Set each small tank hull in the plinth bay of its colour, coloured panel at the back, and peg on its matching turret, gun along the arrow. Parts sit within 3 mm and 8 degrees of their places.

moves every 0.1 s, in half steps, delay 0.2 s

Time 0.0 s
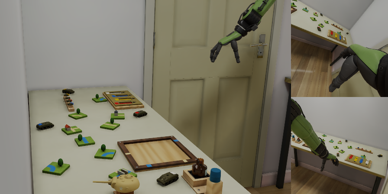C516 R595568655500600500400500506096t515488623i521606624m504606625r487607622e665462661

hold
Rm500498500
Ri498500500m500481499r500489501
Ri496500500m500456485r500458494
Ri495500500m502444462r502436467
Rm502458456r503448447
Ri498500500m502482468r502477457
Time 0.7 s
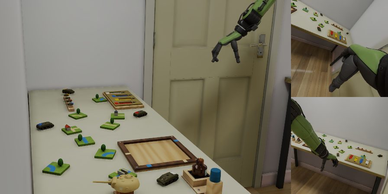C516 R595568655500600500400500506086t515488623i518605624m504573618r487578620e665462661

Rr501496478
Rm500499494r500499493
Rt500501500i500499500m500500496r500500495
R499498499t500509501i500491501
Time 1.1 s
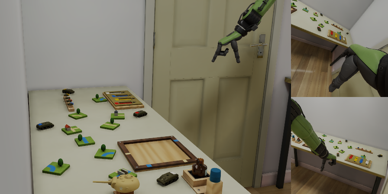C516 R595568655500600500400500506072t515488623i516605624m506544578r490540571e665462661

R498498496500500497500t500513501i500488501m500500498r500501498
R497496494503502494500t500515501i500485501
R495496490507504493500t500513500i500486500
R495494487513506495500t500513500i500487500
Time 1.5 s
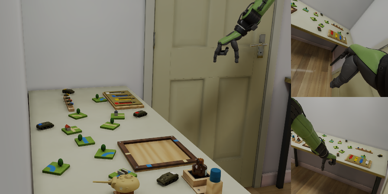C516 R595567655501600500400501506056t515498624i516595625m506544575r490540566e664462661

R494488486520508499500t500514500i500488500
R498484487516514507500t500513500i500489500
R501486487506520514500t500505500i500495500
R504488487496526518500t501517497i501482497m500500497r500500497
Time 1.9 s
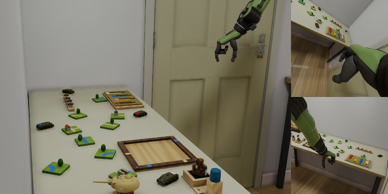C516 R594566653503599510401502511032t515514624i516578625m506544574r490540566e657458661

R504492482491530521500t500502500i499498500m501500500r500500499
R499496477488530522500t500502500i500497500m500500501
R496500472488530522500t499495501i499506501r500500502
R491504469488532519500
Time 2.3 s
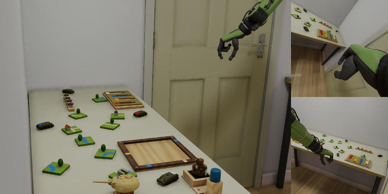C516 R594563649492599508406490531016t516525624i516568625m506543573r490540565e670467661

R488506464486532517500
R483506462485532516500
R479506461483532512500i500501500
R473508458482532510500
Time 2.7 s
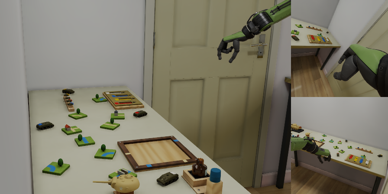C516 R592564642479598502417482553021t515522624i515571625m506544574r490540566e686489653

R468510456480530509500
R465510456479530508500
R465508456477528503500
R466506460479524502500
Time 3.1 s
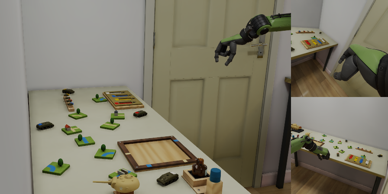C516 R586566633472596494433485573022t515521624i515572625m506544574r490540566e689513638

R471506467482520502500
R478504474486516500500
R484502479490510499500
R490502488494506500500
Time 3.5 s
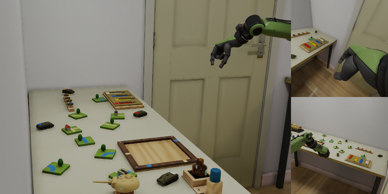C516 R579567625468594485447495585022t515521624i515572625m506544574r490540566e682527624

hold
hold
R500498500500500500500
B504500502
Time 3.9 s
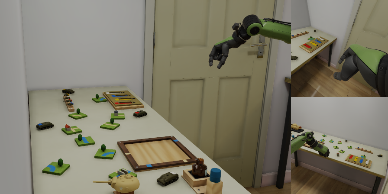C516 R577568623468593483451499587022t515521624i515572625m506544574r490540566e679531620

B513500508
B527500517
B540501525
B550501531
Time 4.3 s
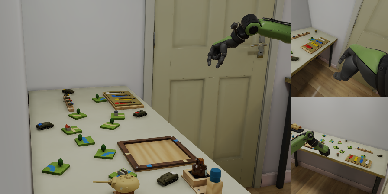C516 R573567621467593482449499586022t515521624i515572625m506544574r490540566e676531620

R489504497 B558502535
B562502537
B564502538
B561502536
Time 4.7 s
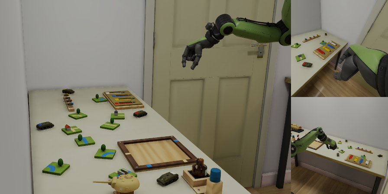C516 R542567611470593479441499581022t515521624i515572625m506544574r490540566e649531619

B557502535
B548502529
R506498500 B538501522
B526501514
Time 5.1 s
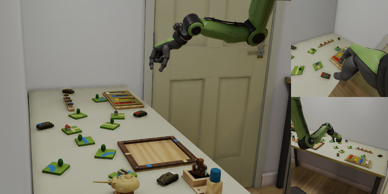C516 R509568595472593476433499574022t515521624i515572625m506544574r490540566e613531615

R509496503 B512500506
hold
hold
hold
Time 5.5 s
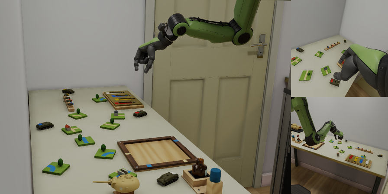C516 R497568589473593475430499572022t515521624i515572625m506544574r490540566e597531612

hold
hold
R499502499
R503510500e500510500
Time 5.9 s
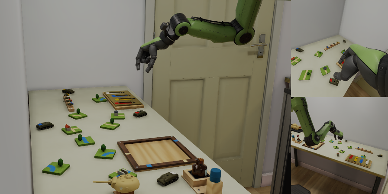C516 R498567590473593475431499572022t515521624i515572625m506544574r490540566e598531612

R503522500e500524500
R500536500e500538500
R499548499e501544499
R499558499e501548496
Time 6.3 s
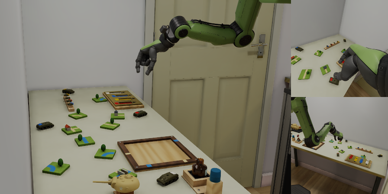C516 R499571590473593475430499572022t515521624i515572625m506544574r490540566e598533612

R501554499e501548496
R501546499e500546500
R501544499e500544500
R500548500e500546500
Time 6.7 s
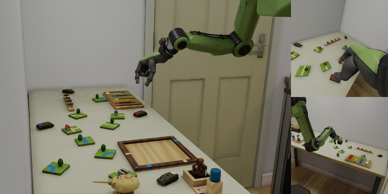C516 R498582590473593475430499572022t515521624i515572625m506544574r490540566e598543612

R499548499e500546500
R500546500e499546499
R501544499e500544500
R501546499e500546500
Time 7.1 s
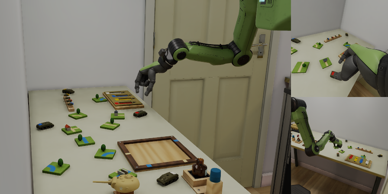C516 R498592590473593475430499572022t515521624i515572625m506544574r490540566e598553612

R500542500e500544500
R499532499e497542503
R499518499e497528503
hold
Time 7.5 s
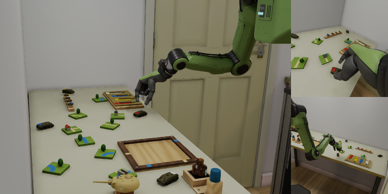C516 R498602590473593475430499572022t515521624i515572625m506544574r490540566e598563612

hold
hold
hold
R499508504501500499500
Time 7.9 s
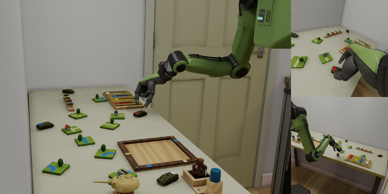C516 R498603589473593475430499572022t515521624i515572625m506544574r490540566e598566612

R496518510503500497500
R493528513504500496500
R492534514504498496500
R496534510
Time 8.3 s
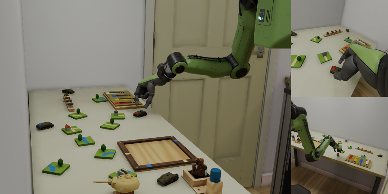C516 R498605591474594476430499572022t515521624i515572625m506544574r490540566e597566612

R499528504500498500500
R500520503500498500500
R499514501500498500500
R500508500
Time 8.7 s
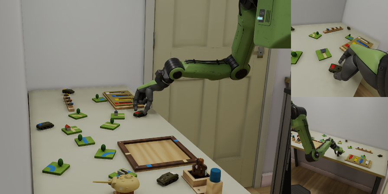C516 R497612593476594477429500571022t515521624i515572625m506544574r490540566e597567610

R500504500
hold
hold
Rt500504500i499497500
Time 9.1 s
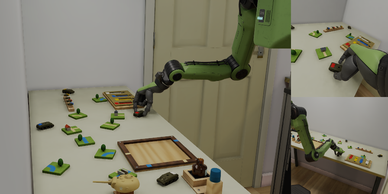C516 R497613593477594476429500570022t515521624i515572625m506544574r490540566e597568610

Rt500505500i499496500
Ri500496500
Rt500504500i500495500
Rt500503500i500495500
Rt500503500
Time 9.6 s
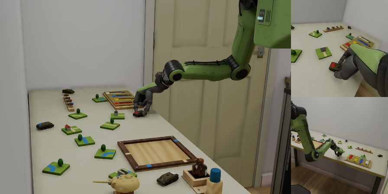C516 R497613593477594476429500570015t515526624i515569625m506543574r490540566e597568610

Rt500501500i500499500
Rt500505499i501495499m500500499r500500498
Rt501509498i502491498m500500497r500500497
hold
Rt501509498i501490498m500500497r500500497
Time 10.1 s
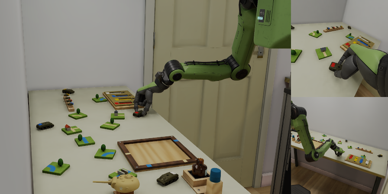C516 R497613593477594477429500570012t515528624i515566626m506543574r490540565e597568610

Rm500500497r500500497
Rm500500497
Rt501510498m500500497r500500497
hold
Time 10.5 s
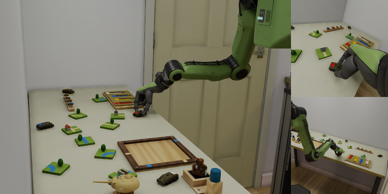C516 R497613593476594477429500570012t515528624i516565626m506544570r490540562e597568610

Rm500500497r500501497
R500494500
R500486500m500500497r500501498
R496476504501504501500
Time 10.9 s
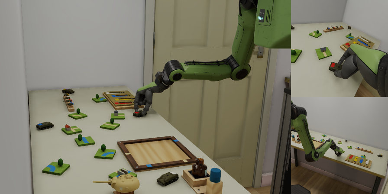C516 R497613593477594477429500570011t515528624i515565626m506544566r490541558e597568610

R489468509501508501500
R474456522503514503500i501491497m500501498r500501499
R459450538504520504500
R451454561504528504500
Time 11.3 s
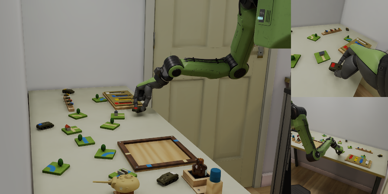C516 R495608594475594478432499573011t515528624i515565626m506544564r490541557e596567612

R451466578503534503500
R460480583503536500500
R471492580501536499500
R481498570500532500500
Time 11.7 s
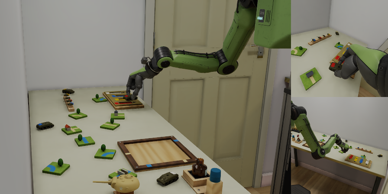C516 R485599608469594487449495586012t515528624i515565625m506545563r490542556e586563615

R486502558500526500500
R491504541500520500500
R495502528500514500500
R499500516
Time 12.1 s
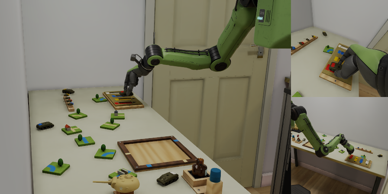C516 R481600622468594493468496595012t515528624i515565625m506545563r490542556e578560617

R500500506
hold
hold
R500508500500498500500
R499516499500496500500
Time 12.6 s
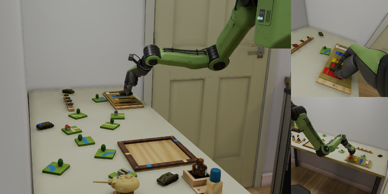C516 R481600625467594494472496596012t515528624i515565625m506545563r490542556e577560618

R499526499497496500500
R499530499497496500500
R500528500
R501522499497498500500
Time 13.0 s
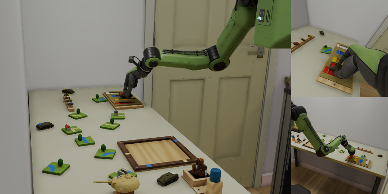C516 R480603625467594493470497595012t515528624i515565625m506545563r490542556e577560617

R501516499
R500512500
R500508500
hold
